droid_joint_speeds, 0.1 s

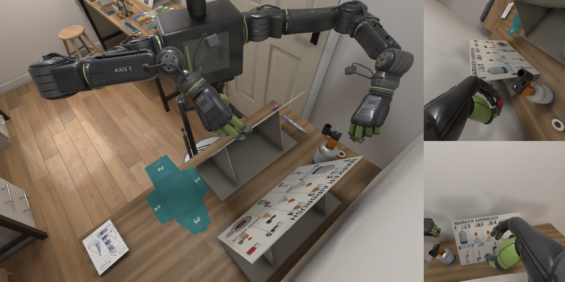R joints 119 43 -96 120 75 -54 107, 460 -14 382, 5 63 -77, 100 -8 0, 40, tips 15 19 124, 24 74 125, 6 74 125, -10 40 66, -21 39 60. L joints 94 72 -90 92 109 -56 -56, 527 357 226, 28 13 -95, -41 91 0, 7, tips 15 -35 124, 25 -60 126, 6 -53 124, -10 -43 56, -22 -41 51. Torso joints 434. Base. Camera 814 -165 825, -59 11 -80, 30 95 -9

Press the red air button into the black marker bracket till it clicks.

[0.00, 0.00, 0.00, 0.00, 0.00, 0.00, 0.00, 0.59, 0.000, 0.000, 0.000, 0.000, 0.000, 0.000, 0.000, 0.000, 0.000, 0.000, 0.000, 0.000, 0.000, 0.000, 0.000, 0.25, -0.13, 0.05, 0.59, -0.59, -0.08, 1.34, 1.00, 0.000, 0.000, 0.000, 0.000, 0.000, 0.000, 0.000, 0.000, 0.000, 0.000, 0.000, 0.000, 0.000, 0.000, 0.000, 0.000, 0.000, 0.000, 0.00]
